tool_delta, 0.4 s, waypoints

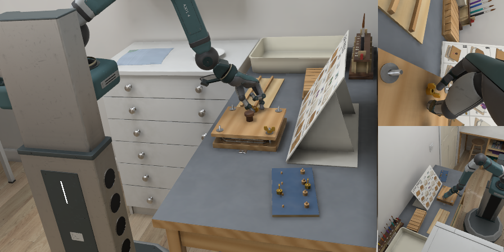R 146 643 1392, 28 87 -40, 82 -1 57, 13, tips 15 27 124, 15 66 126, 6 44 72. Base. Camera 711, -5 44 90, 99 12 0

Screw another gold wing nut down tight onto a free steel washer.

R489500479t500499500i500500500m500500501 B500500500
